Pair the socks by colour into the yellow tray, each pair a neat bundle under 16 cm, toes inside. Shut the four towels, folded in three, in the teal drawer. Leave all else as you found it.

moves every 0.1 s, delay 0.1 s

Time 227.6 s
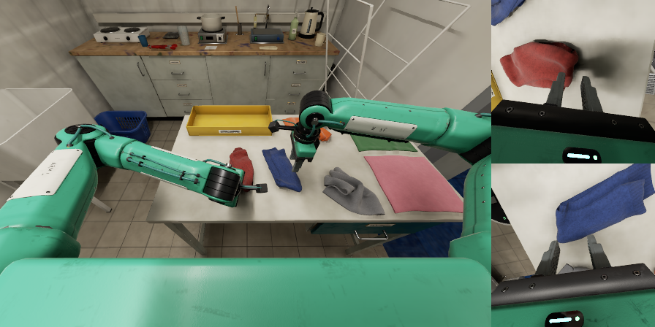C552 R542615336499600500503500600044e630559307 L492630323513590541475543413026e397575324 E500552

L491478493490497502500
L486480498490497502500
L476486507490496502500
L467491516491494502500e467487484
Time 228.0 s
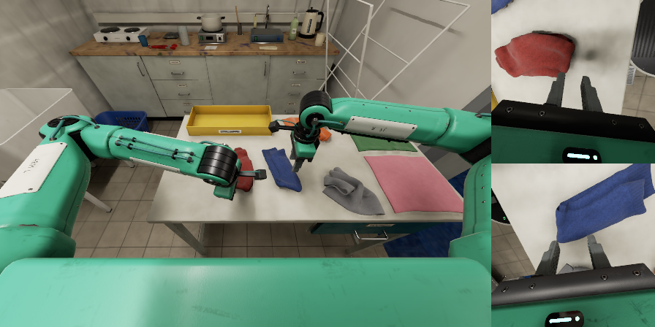C552 R542615336499600500503500600044e630559307 L487621321508596528478529407026e390570322 E500552

L463493519492493501500
L463492519492493501500
L463493519491493502500
L464493519492493502500
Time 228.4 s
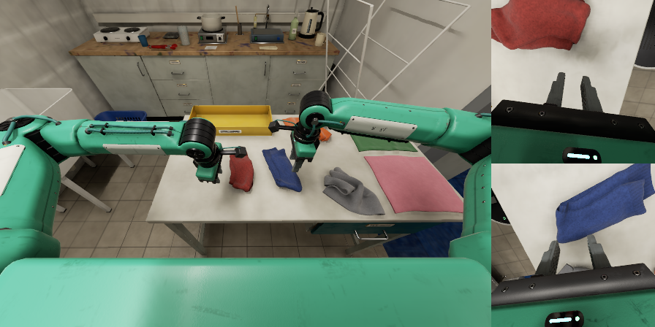C552 R542615336499600500503500600044e630559307 L471618330504599515488515402026e376565314 E500552

L464492520492493501500
L465492519492493501500
L472494515494495502500
L481496510496496501500
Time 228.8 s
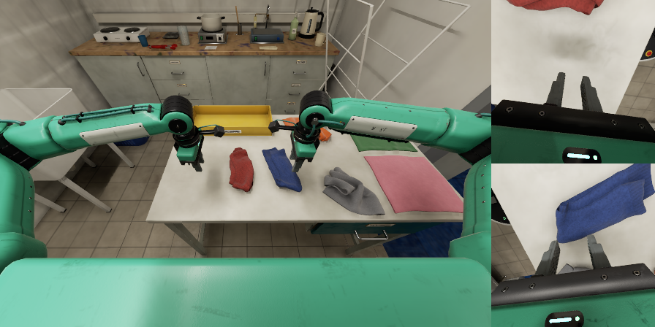C552 R542615336499600500503500600044e630559307 L455615339501600503498503400026e368563307 E500552

L491497505
hold
L500499499500500501500
hold
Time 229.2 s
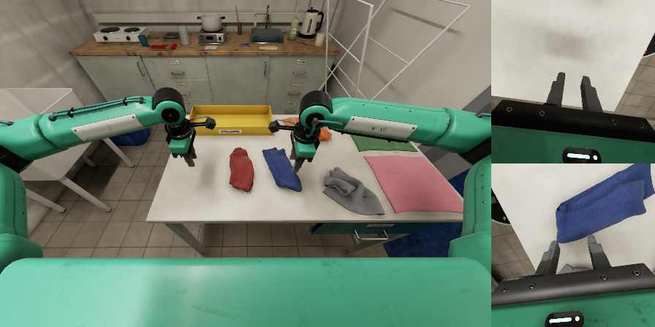C552 R542615336500600500503500600044e630559307 L452615341501600500500500400026e367563306 E500552

B501500500
B508500501
B521500502
B532500502
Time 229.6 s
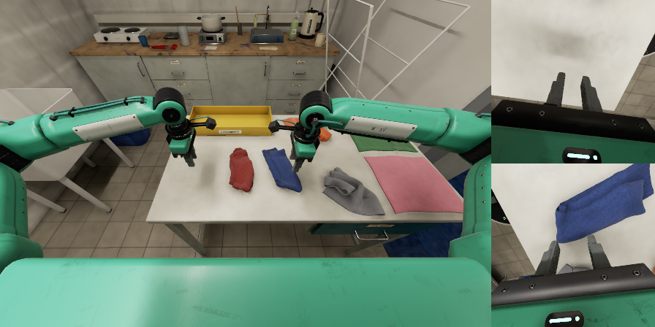C552 R542614337499600501503499600044e630559311 L452614342500600500500500400026e367563309 E500552

B537501502
B534501502
B525500502
hold
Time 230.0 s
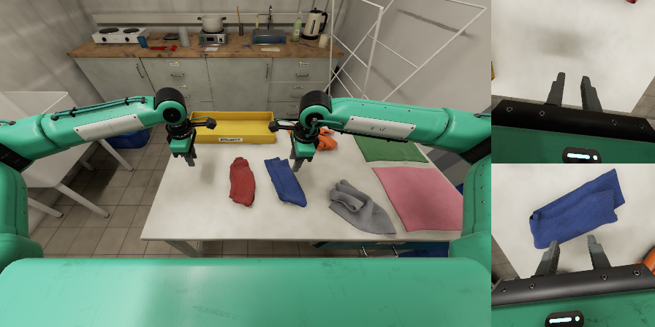C552 R542615336500600500503500600044e630558306 L452615340500600499500499400026e367563305 E500552

hold
hold
hold
hold
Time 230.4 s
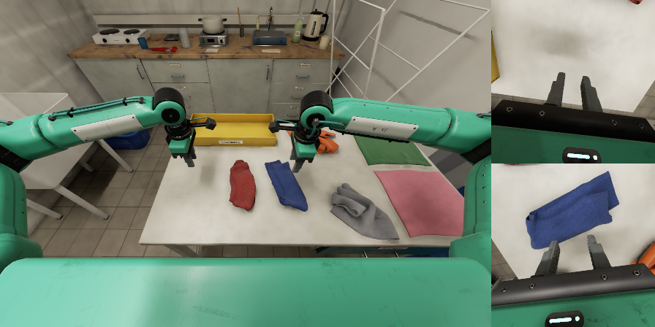C552 R542614336499600501503499600044e630559308 L452614341500600500500500400026e367563307 E500552

hold
hold
hold
hold
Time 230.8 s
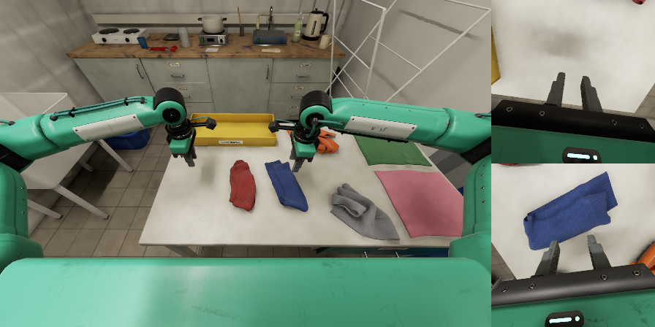C552 R542615336500600500503500600044e630559307 L452615341500600500500500400026e367563306 E500552

hold
R499505499500497500516
R498512497500494500500
R497518495500491500500
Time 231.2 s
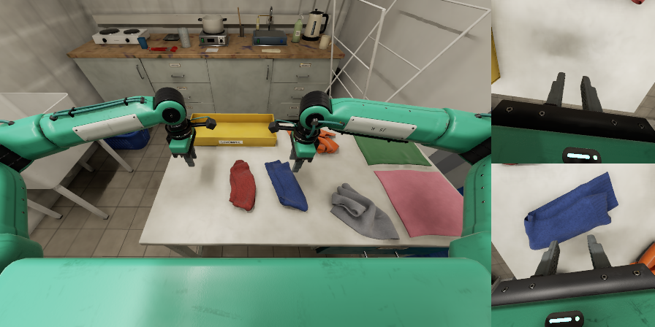C552 R541616336499600500500500600061e630560307 L452615341500600500500500400026e367563306 E500552

R497522494500488500500
R497525494500487500500
R496524495500488499500
R497522496500491499500
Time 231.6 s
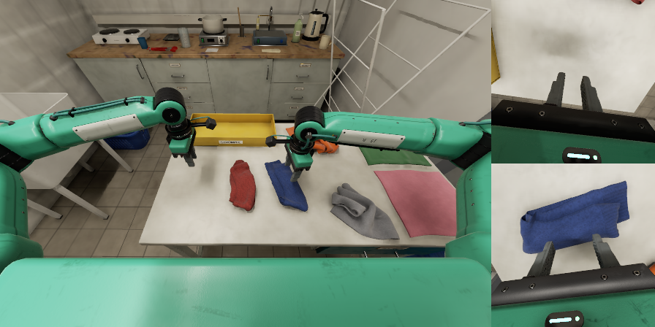C552 R540627334500600500482500598060e628565308 L452615341500600500500500400026e367563306 E500552

R498519497501494500500
R499516498
R499513498
R500511498
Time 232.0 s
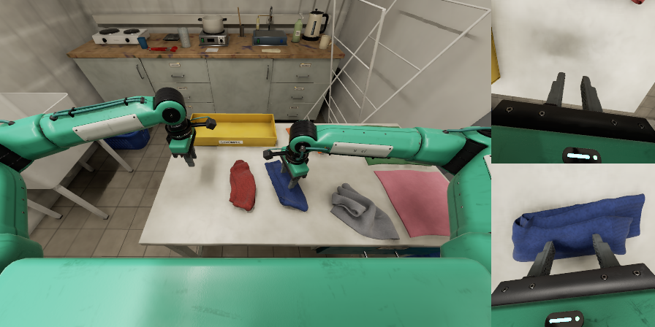C552 R539635333500600500475500597060e628569308 L452615341500600500500500400026e367563306 E500552

R500508499
hold
hold
hold
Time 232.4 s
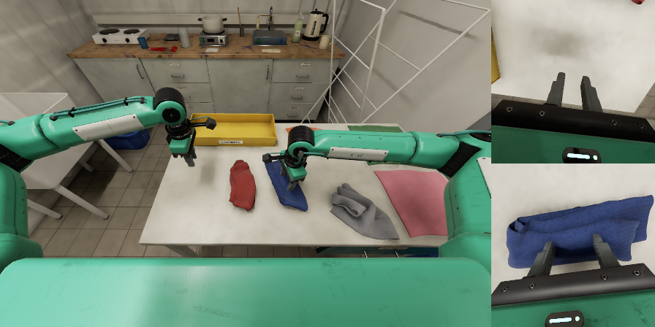C552 R539638333500600500475500597060e627571308 L452615341500600500500500400026e367563306 E500552

R500500499
R500502499
R500503499
R500503499
R500503499
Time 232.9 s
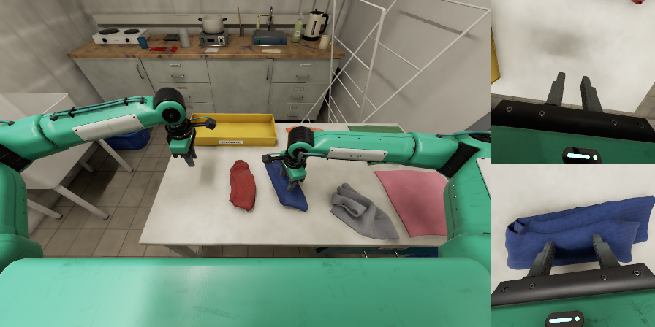C552 R539639333500600500475500597060e627571308 L452615341500600500500500400026e367563306 E500552

R500502499
R500502499
R500503499
hold
